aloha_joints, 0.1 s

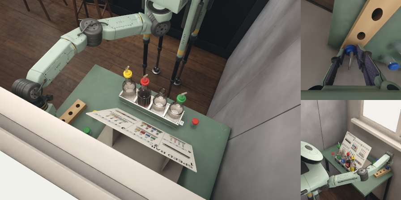R joints 34 102 -97 45 -72 80 162, 952 -106 56, 23 12 -97, -48 88 0, 34. Torso joints 573. Base. Camera 932 362 847, -40 -20 -90, -54 84 5
[0.595, 1.779, -1.686, 0.787, -1.263, 1.391, 2.826, 0.28, 0.573, 0.000, 0.000, 0.000]

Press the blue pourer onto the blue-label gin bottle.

[0.594, 1.778, -1.686, 0.787, -1.264, 1.390, 2.825, 0.00, 0.573, 0.000, 0.000, 0.000]
